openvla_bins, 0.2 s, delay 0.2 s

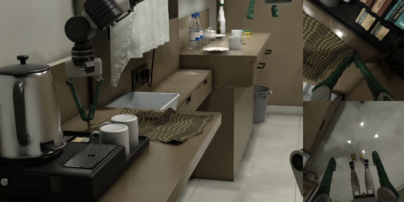R 474 -366 2155, 3 97 24, 88 -14 45, 124. L -184 42 1448, 4 97 24, -99 7 -12, 0. Camera 1182, -3 -97 -24

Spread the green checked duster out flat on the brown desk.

128 128 128 128 128 128 255 128 131 128 128 128 128 27
